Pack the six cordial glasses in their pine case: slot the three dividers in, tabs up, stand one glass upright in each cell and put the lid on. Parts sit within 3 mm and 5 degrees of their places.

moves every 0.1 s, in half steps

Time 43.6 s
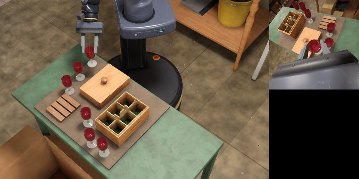C553 R448773505498568427400500503042e481658573

R559456437500466500500
R564476428501468498500
R567488423499470497500
R567496423498472499500
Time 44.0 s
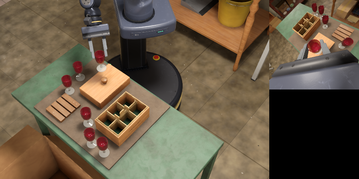C553 R460766492514569429402500481042e485658570

R566498425500472500500
R567500423500472500500
R565500422498474499500
R567500423498474499500
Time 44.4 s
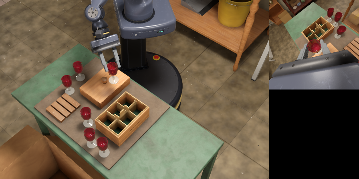C553 R474766475528569433408500461042e485661560

R567500423499472497500
R567502423499472497500
R563504425498472499500
R559506432500474500500
